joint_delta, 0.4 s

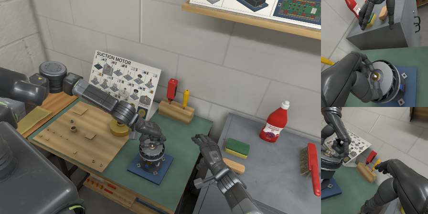R joints 95 55 -126 89 -137 -28 -134, 554 -190 152, 34 55 -76, 50 58 64, 96, tips 15 -12 123, 21 106 124, 4 106 125, -13 107 122, -28 104 102. L joints 90 26 -102 103 55 -48 54, 480 -20 125, 1 -6 -100, -79 62 -4, 14, tips 18 -26 106, 18 -66 108, 6 -44 67, -10 -41 59, -22 -41 54. Torso joints 316. Base. Camera -24 -387 868, 63 43 -64, 61 -79 7

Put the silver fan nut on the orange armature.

Rt500500500r500500500 L504501502502505497499498t500499500i500500500m500500502r500501502l500501501 B500500500
